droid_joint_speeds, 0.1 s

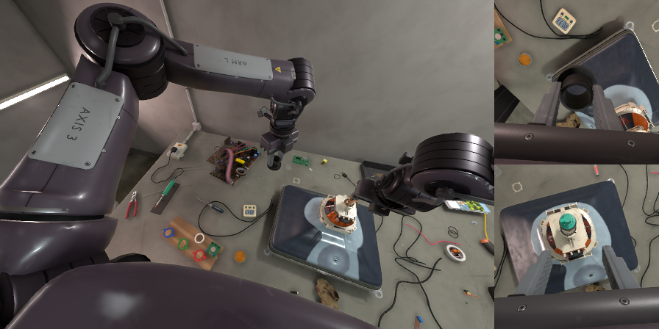R joints 125 57 -123 133 -79 -16 -3, 444 -266 473, 41 -19 -89, -27 -96 8, 58. L joints 116 9 -117 83 -71 28 30, 521 23 484, 0 1 -100, 73 -68 -1, 34. Torso joints 867. Base. Head 15 50. Camera 131 17 914, 62 17 -77, 26 -97 0

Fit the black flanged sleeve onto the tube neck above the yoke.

[0.00, -0.01, 0.00, 0.00, -0.01, 0.00, 0.02, 0.47, 0.02, -0.13, 0.00, -0.15, 0.02, 0.03, -0.15, 0.74, 0.000, 0.000, 0.000, 0.00, 0.00, 0.00]
